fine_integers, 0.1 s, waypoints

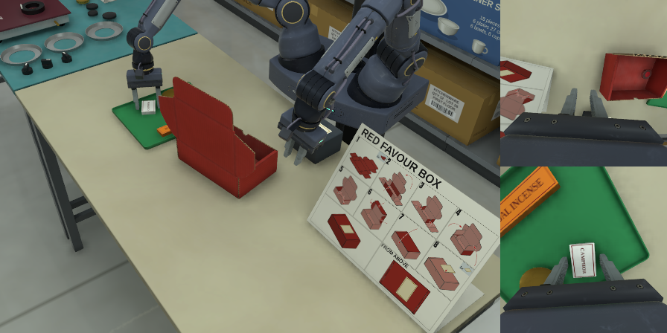R 490 -450 19, 11 13 -99, 77 -64 -1, 61. L 516 182 182, 0 -21 -98, -1 -98 21, 24. Base. Camera 1346 783 1052, -56 -50 -67, -68 74 1
48977,-45005,1912,-27687,-12918,-2338,6125,51584,18249,18202,29327,-120,-53,2437,0,0,0

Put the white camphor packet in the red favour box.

48926,-44932,1884,-27732,-12865,-2344,3925,51584,18281,18185,29325,-121,-64,2437,-18,19,1
